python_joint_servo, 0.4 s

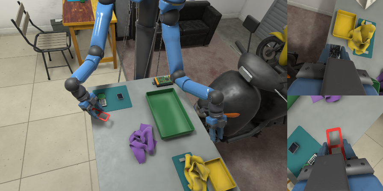R joints -15 43 60 34 -94 -72, 645 61 898, -3 58 -82, 100 5 0, 50. L joints 51 31 89 4 -83 -5, 497 706 941, 43 43 -79, 71 -71 0, 36. Torso joints 617. Base. Camera 1039 458 1741, -59 -21 -78, -43 90 8
right.servo_j([-0.258, 0.756, 1.047, 0.599, -1.646, -1.262])
right.gripper.move(0.050)
left.servo_j([0.889, 0.543, 1.549, 0.064, -1.442, -0.088])
left.gripper.move(0.036)
torso.move(0.617)
base.move(0.000, 0.000, 0.000)

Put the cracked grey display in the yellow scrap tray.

right.servo_j([-0.243, 0.738, 1.084, 0.611, -1.665, -1.264])
right.gripper.move(0.041)
left.servo_j([0.881, 0.526, 1.603, 0.056, -1.468, -0.081])
left.gripper.move(0.032)
base.move(0.015, 0.042, -0.052)
